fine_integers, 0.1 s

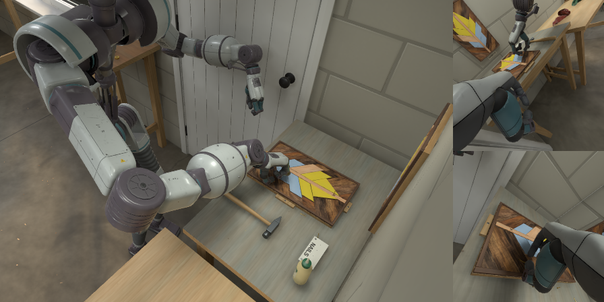R 643 67 894, 19 -2 -98, 57 82 10, 2, tips 24 42 133, 27 74 135, 9 55 93. L 414 387 913, 0 0 -100, -72 69 0, 4, tips 24 -41 133, 27 -75 136, 9 -55 93. Base. Camera 787 -750 1897, -27 63 -73, 90 43 3
64253,6716,89413,8932,28125,603,157,2403,4235,13297,2668,7414,13542,888,5450,9314,41358,38686,91308,12357,-28883,45,355,2393,-4092,13314,2675,-7522,13552,859,-5453,9272,0,0,0

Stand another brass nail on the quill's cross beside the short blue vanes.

64283,6730,88828,8915,28024,533,173,2411,4275,13299,2668,7374,13537,887,5458,9274,41359,38671,91298,12357,-28882,39,369,2404,-4083,13307,2670,-7516,13540,858,-5458,9320,6,-5,-1
